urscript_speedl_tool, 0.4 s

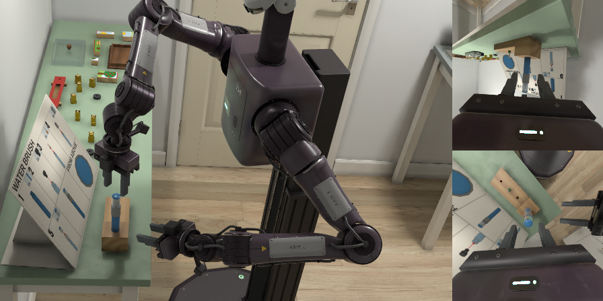R -150 1090 1254, 0 100 0, 82 0 -57, 45. L -56 1181 1188, -76 38 53, -57 0 -82, 42. Base. Camera 1298, 7 60 80, 99 -12 0

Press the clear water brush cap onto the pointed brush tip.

speedl(in_tool([0.108, -0.019, -0.124, 0.00, 0.00, 0.00]), a=5) # right
rq_move(150) # right
speedl(in_tool([0.000, -0.001, -0.001, 0.00, 0.00, 0.00]), a=5) # left
rq_move(158) # left
set_base([0.000, 0.000, 0.000])
